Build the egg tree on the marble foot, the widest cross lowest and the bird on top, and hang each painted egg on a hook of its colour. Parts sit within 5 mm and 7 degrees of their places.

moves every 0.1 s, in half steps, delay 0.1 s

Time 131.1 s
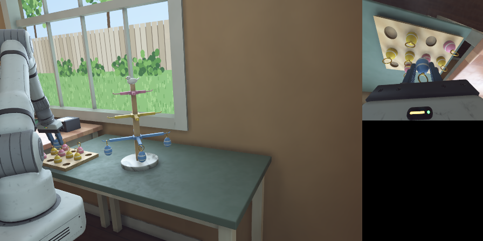C514 R343594555508595531404499527035e365481469

R607452543499580498500
R615474544499580498500
R621492542500580500500
R624506543502580499500
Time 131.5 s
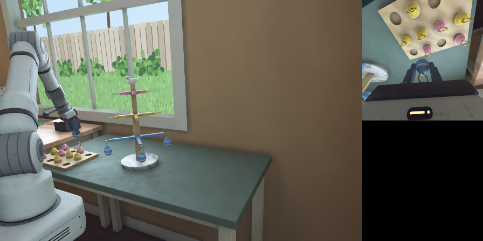C514 R366585564523595520434500575035e372482473

R625512542500578497500
R623514538500578497500
R622512534500580497500
R622510527500580497500
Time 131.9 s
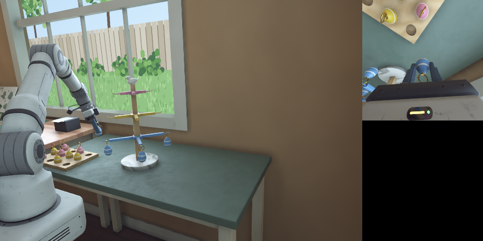C514 R392588573531595504486500599035e381493485

R620512521499578496500
R615514514499574496500
R606514509500566497500
R590512503499552498500
